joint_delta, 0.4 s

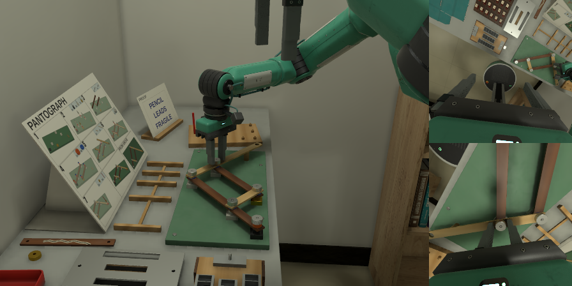R joints 21 52 -35 109 -127 94 93, 489 -352 849, 0 -1 -100, 84 54 0, 31. L joints 91 26 -65 108 100 -114 85, 493 73 1237, 0 0 -100, 0 -100 0, 110. Torso joints 718. Base. Camera 723 698 1361, -20 -90 -40, -98 21 0

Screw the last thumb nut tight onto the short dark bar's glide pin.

R549540423502534454086500 B500500500
